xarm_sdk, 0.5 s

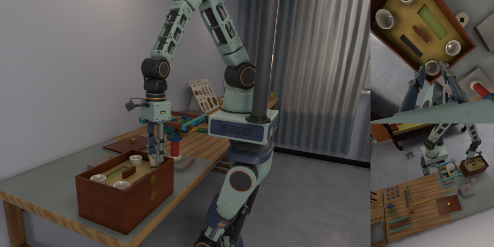R 203 370 953, 0 0 -100, 88 -47 0, 43. Base. Camera -245 1054 1273, 43 -87 -25, -89 -45 3
arm.set_servo_cartesian([203.4, 369.9, 953.2, 179.8, -0.2, 62.1])
arm.set_gripper_position(264)
base.move(0.0, 0.0, 0.0)

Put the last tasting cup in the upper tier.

arm.set_servo_cartesian([203.1, 369.3, 941.6, 179.4, 0.3, 62.0])
arm.set_gripper_position(203)
base.move(-0.1, 0.2, 0.0)
